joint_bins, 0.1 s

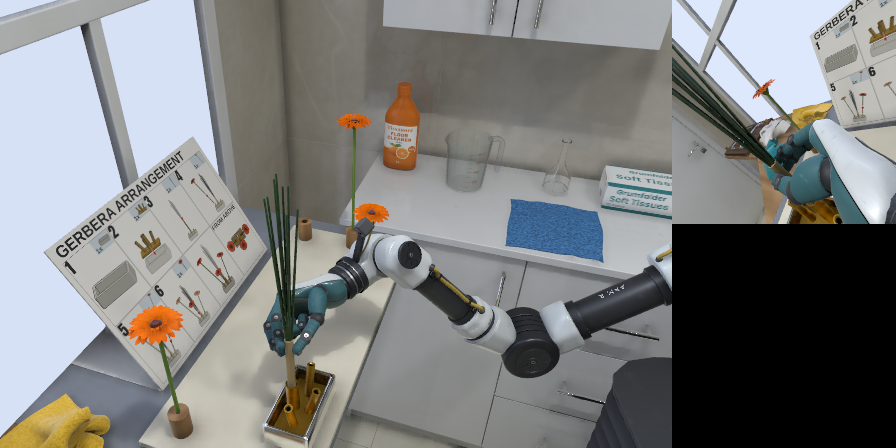R joints 59 -4 84 46 -68 47, 722 -17 164, 11 97 -23, 99 -10 3, 7, tips 15 36 124, 23 58 126, 5 58 126, -10 43 56, -22 42 51. Torso joints 215. Base. Camera 623 532 759, 5 -82 -57, -100 -5 0

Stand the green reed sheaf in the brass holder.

127 128 128 129 129 127 0 128 128 128 128 128 128 128 128 128 128 128 128 128 128 128 128 128 128 128
